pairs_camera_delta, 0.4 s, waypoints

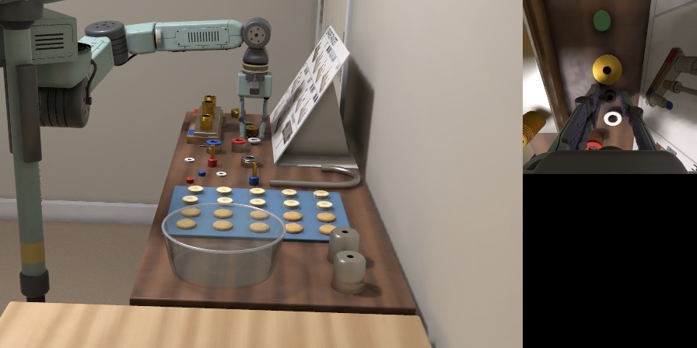R -22 -109 1938, -5 94 33, 100 5 2, 32. Base. Camera 558, 5 -94 -33

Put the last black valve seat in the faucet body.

position x=+0 y=+0 z=+0 rotation rx=+0.2 ry=+0.2 rz=-0.5 grip=-19
